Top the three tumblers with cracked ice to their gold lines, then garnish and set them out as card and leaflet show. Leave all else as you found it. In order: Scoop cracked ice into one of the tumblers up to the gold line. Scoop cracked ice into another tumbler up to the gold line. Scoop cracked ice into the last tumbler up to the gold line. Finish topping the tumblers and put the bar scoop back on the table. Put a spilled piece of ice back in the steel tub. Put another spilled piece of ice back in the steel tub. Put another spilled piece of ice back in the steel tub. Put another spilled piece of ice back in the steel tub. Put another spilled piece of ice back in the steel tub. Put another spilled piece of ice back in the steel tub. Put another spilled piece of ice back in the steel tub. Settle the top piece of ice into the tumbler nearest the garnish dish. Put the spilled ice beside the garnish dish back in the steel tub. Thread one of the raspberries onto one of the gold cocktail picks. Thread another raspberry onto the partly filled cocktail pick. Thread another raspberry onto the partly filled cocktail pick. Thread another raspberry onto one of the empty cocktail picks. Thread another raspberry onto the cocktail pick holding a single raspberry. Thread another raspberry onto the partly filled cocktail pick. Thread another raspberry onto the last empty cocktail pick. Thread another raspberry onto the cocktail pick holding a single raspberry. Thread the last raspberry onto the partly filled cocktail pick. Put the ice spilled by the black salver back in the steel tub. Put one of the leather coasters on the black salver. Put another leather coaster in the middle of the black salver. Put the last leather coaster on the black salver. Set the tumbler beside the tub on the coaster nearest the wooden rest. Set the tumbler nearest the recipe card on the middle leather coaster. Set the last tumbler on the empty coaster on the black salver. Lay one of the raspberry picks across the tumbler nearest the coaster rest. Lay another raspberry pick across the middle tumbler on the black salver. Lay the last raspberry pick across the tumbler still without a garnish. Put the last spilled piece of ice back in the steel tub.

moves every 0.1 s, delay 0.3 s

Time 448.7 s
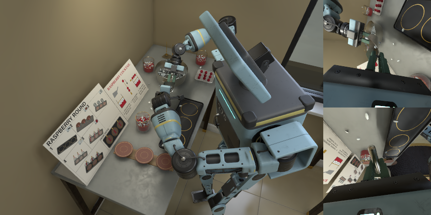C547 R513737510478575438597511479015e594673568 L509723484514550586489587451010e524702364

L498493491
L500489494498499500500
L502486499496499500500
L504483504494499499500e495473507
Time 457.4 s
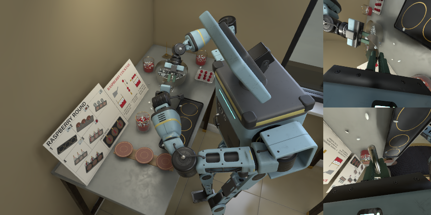C547 R513737510478575438597511478015e594673568 L508724487513550585488586451010e524703366

hold
hold
hold
hold
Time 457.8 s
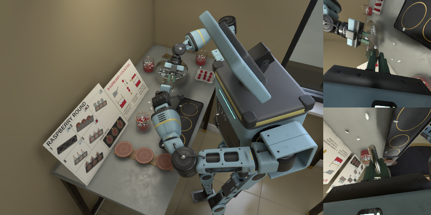C547 R513737510478575438597511478015e594673568 L508724487513550585488586451010e524703366

hold
hold
hold
hold
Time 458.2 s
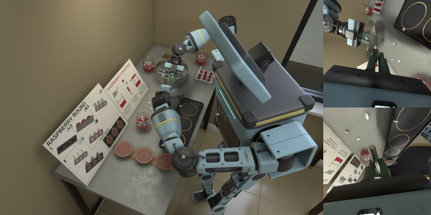C547 R513737510478575438597511478015e594673568 L508724487513550585488586451010e524703366

hold
hold
hold
hold
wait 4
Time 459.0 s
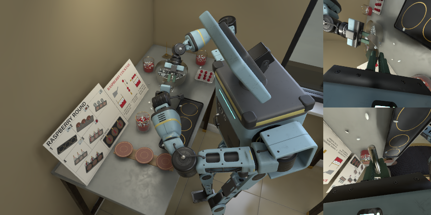C547 R513737510478575438597511478015e594673568 L508724487513550585488586451010e524703366

hold
hold
hold
hold
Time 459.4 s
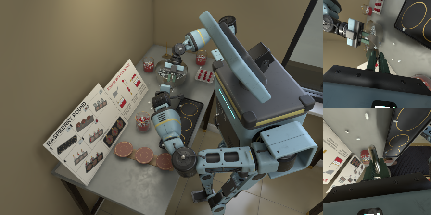C547 R513737510478575438597511478015e594673568 L508724487513550585488586451010e524703366

hold
hold
L500498497
L500496494
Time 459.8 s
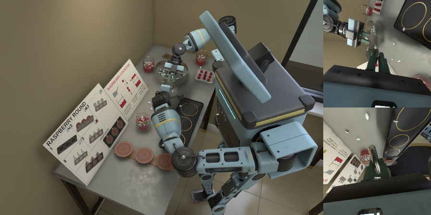C547 R513737510478575438597511479015e594673568 L508724487513550585488586451010e524703366

L499495491
L498494489e499494490
L498493488e499493489
L498493489
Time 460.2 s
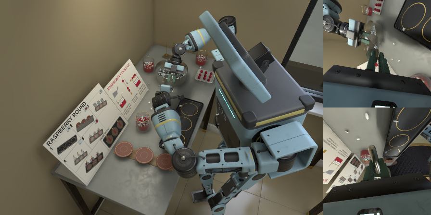C547 R513737510478575438597511479015e594673568 L509723485513550586488586451010e524702365

L499492491499500500500
L501488494497500500500
L502483500495499499500
L504481505493498498500
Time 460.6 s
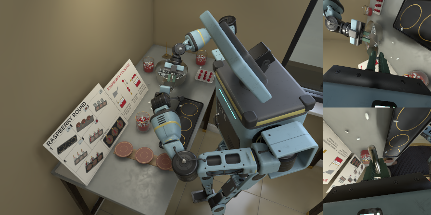C547 R513737510478575438597511478015e594673568 L508720480513550586488586451010e523700360

L505487511492498499500
L505497515491499499500
L504507518491500500500
L503513519492500501500
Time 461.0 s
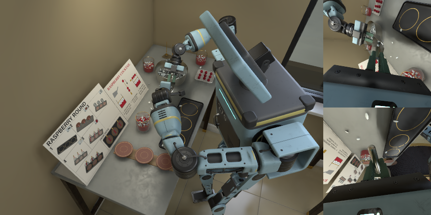C547 R513737510478575438597511479015e594673568 L508714480513556582490583445010e522692361

L503513516493500501500
L502509511495500501500
L501504505
hold
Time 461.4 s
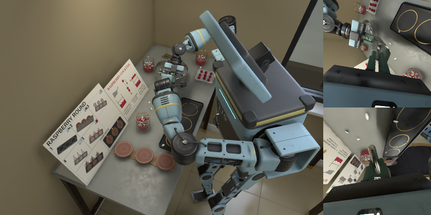C547 R513737510478575438597511479015e594673568 L510716487512566574491575434010e522686372

L500500500
hold
hold
hold
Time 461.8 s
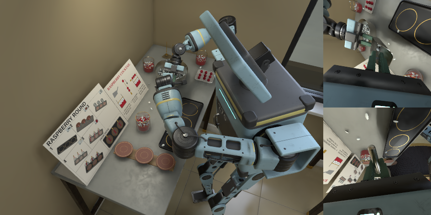C547 R513737510478575438597511479015e594673568 L511718490512570571490572431010e522685376

hold
L501500500500500500507
hold
L500500500
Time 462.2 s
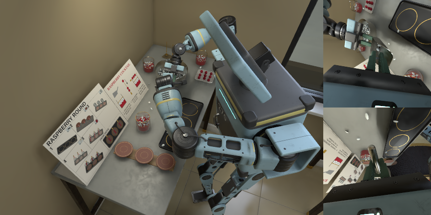C547 R513737510478575438597511479015e594673568 L511718490511570571490572431010e522685377

hold
hold
hold
hold
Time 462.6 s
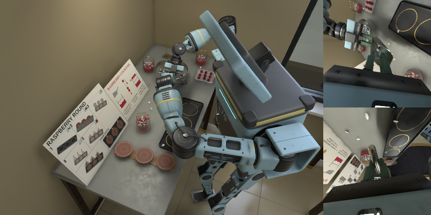C547 R513737510478575438597511479015e594673568 L511718491511570571490572431017e522685377

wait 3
L499499498
L498494490503500500500
L497488483505500499500e496500476
L496485478506500499500e497501472
L496484478507500499500e498504472
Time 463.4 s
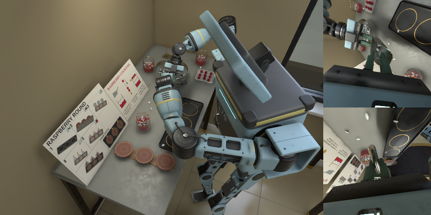C547 R513737510478575438597511479015e594673568 L511718490512569571490572432017e522685376

L497485480506500499500
L498490484505500499500
L499493491
hold
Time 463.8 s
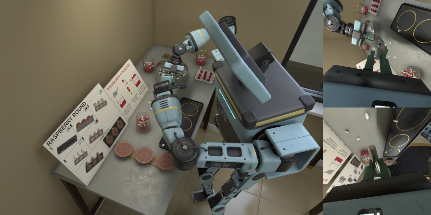C547 R513737510478575438597511479015e594673568 L509711480512562578491579439017e521686365

hold
hold
hold
L501504506498500500500
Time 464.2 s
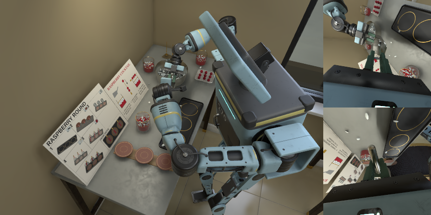C547 R513737510478575438597511479015e594673568 L509709477512559580492581442017e521687359

L502508512497500501500
L503511516496500501500
L503512517495500501500
L503512518494500501500
L503511517495500501506
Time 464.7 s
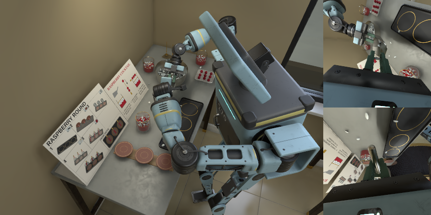C547 R513737510478575438597511479015e594673568 L509711480512561578491579440017e521687362

L503509515496500501500
L502508512496500500507
hold
L500501501
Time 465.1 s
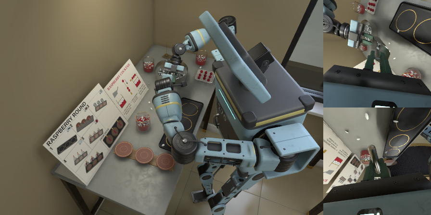C547 R513737510478575438597511479015e594673568 L510716487512567573490574434020e522685372

L500500500
hold
hold
L500500499
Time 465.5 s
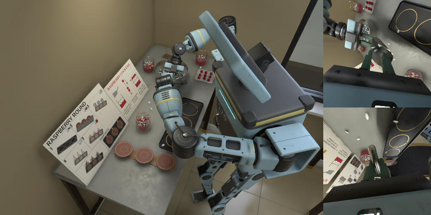C547 R513737510478575438597511479015e594673568 L511718491512570571490572431027e522685377

L499496494502500500500
L498492488504500500500
L497488482506500499500
L496485478507500499500e498502471
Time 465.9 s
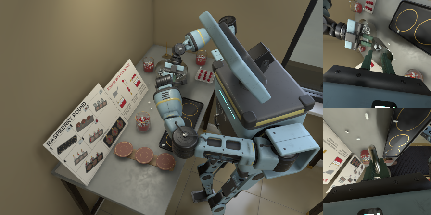C547 R513737510478575438597511479015e594673568 L511718491512570571490572431027e522685377

L496485478507500499500
L497487481506500499500
L498493489
hold
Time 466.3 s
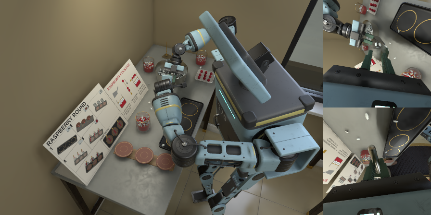C547 R513737510478575438597511479015e594673568 L510713483512563576491577437027e521686367

hold
hold
L502503499501498496503
L503507498502495493505
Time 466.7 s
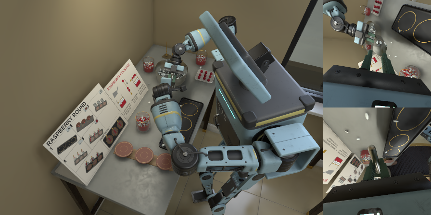C547 R513737510478575438597511479015e594673568 L509709478512559580492581441027e521687360

L504511497502493489500
L505513497502491486500
L506515498502491485500
L505514499503492486500
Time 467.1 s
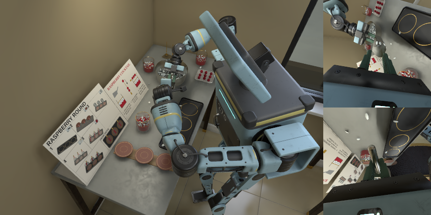C547 R513737510478575438597511479015e594673568 L510711478513557581498582442032e521689359

L504513505502494490500
L504512512501497495500
L504512517
L503512519500499500500e500501517
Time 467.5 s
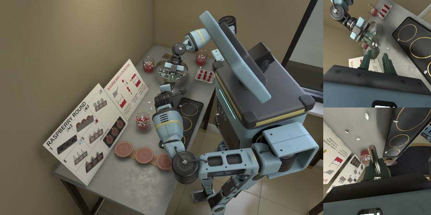C547 R513737510478575438597511479015e594673568 L512717477514551585523581447032e523696355

L503511519
L503510519
L503511518
L502510517
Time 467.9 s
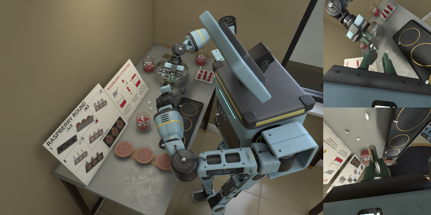C547 R513737510478575438597511479015e594673568 L513722484513550586529581448032e523698361

L502509514
L502507511
L501504508500500500500
L501503506
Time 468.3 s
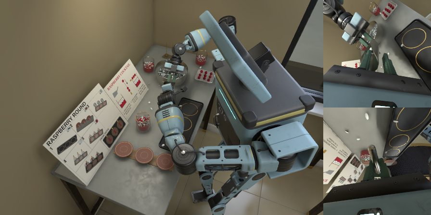C547 R513737510478575438597511479015e594673568 L515727492513550586529581448032e524700369

hold
hold
L500500500500500500496
hold
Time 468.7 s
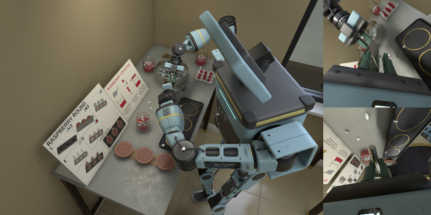C547 R513737510478575438597511479015e594673568 L515729496513550586528581448032e524702373

L500500500500500500496
L500500500500500500496
L500500500500500500496
L500500500500500500496
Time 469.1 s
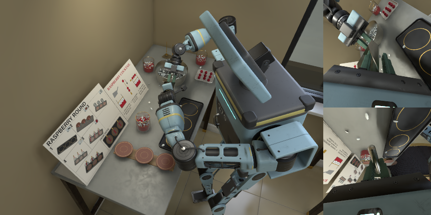C547 R513737510478575438597511479015e594673568 L515729496513550586528581448028e524702373

L501499500500500500496
L501499500500500500496
L500500500500500500496
L499500500500500500496
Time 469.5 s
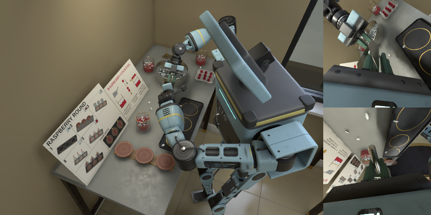C547 R513737510478575438597511478015e594673568 L515729496513550585528581448021e524702373

L500499500500500500496
L500499500500500500496
hold
L500499501501500500497
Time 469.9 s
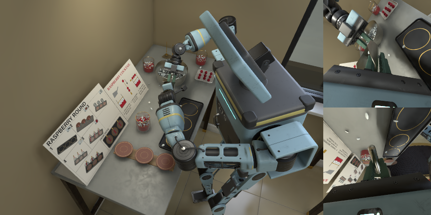C547 R513737510478575437597511478015e594673568 L515730496513550585528581448014e524702373

hold
hold
hold
hold
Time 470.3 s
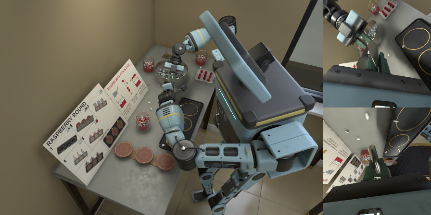C547 R513737510478575438597511478015e594673568 L515730496514551585528580447010e524701373

hold
hold
hold
hold
